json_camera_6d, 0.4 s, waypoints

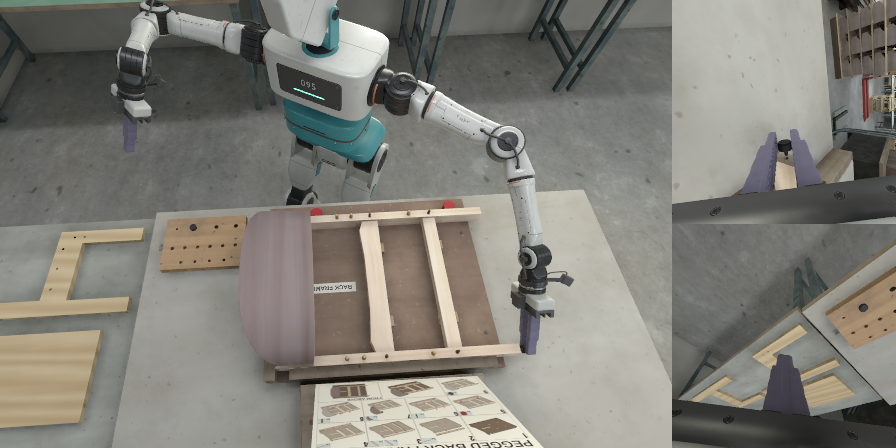R -607 -226 1099, -36 71 60, 68 64 -35, 0. L 524 335 1024, 5 97 23, 4 23 -97, 20. Base. Camera 1911, 0 -48 -88
{"right": {"position": [-0.607, -0.226, 1.099], "rotation": [0.635, -0.280, 0.720, 0.681, 0.642, -0.351], "gripper": 0.000}, "left": {"position": [0.524, 0.335, 1.024], "rotation": [0.998, -0.059, 0.031, 0.044, 0.226, -0.973], "gripper": 0.020}, "base": [0.000, 0.000, 0.000]}

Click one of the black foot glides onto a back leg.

{"right": {"position": [-0.607, -0.226, 1.099], "rotation": [0.635, -0.280, 0.720, 0.681, 0.642, -0.351], "gripper": 0.000}, "left": {"position": [0.502, 0.339, 1.023], "rotation": [0.998, -0.057, 0.032, 0.044, 0.227, -0.973], "gripper": 0.000}, "base": [0.000, 0.000, 0.000]}
